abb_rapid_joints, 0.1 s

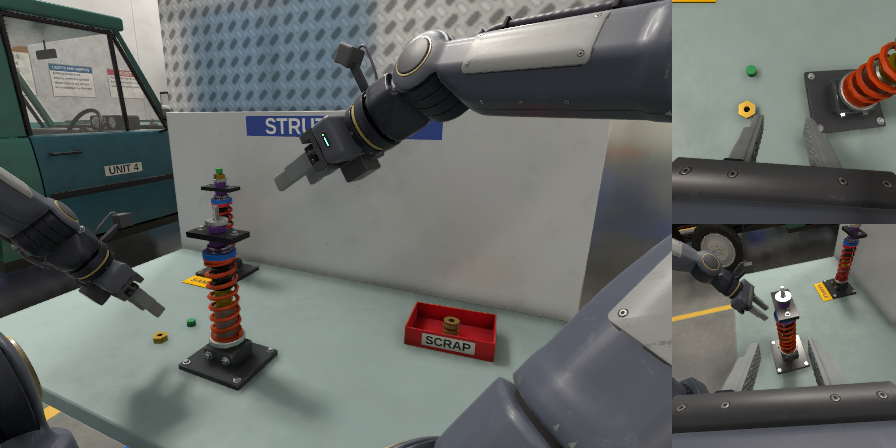R joints 48 22 92 106 -6 39 -35, 402 24 370, 26 81 -53, 95 -31 0, 52. L joints 73 12 44 120 15 21 -67, 427 350 113, 54 -23 -81, -31 -95 5, 44. Torso joints 410. Base. Camera -92 -199 455, 91 32 -27, 33 -95 -1
T_ROB_R: MoveAbsJ [48.4,22.3,91.6,106.1,-6.4,38.6,-35.5], vmax, fine, tool0;
T_ROB_R: g_MoveTo 51.8;
T_ROB_L: MoveAbsJ [72.5,11.7,43.6,120.5,14.8,21.2,-67.5], vmax, fine, tool0;
T_ROB_L: g_MoveTo 43.6;
Set_torso [410.0];
Set_base [0.0,0.0,0.0];

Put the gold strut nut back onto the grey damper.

T_ROB_L: MoveAbsJ [61.0,11.6,31.7,117.7,3.7,21.3,-48.6], vmax, fine, tool0;
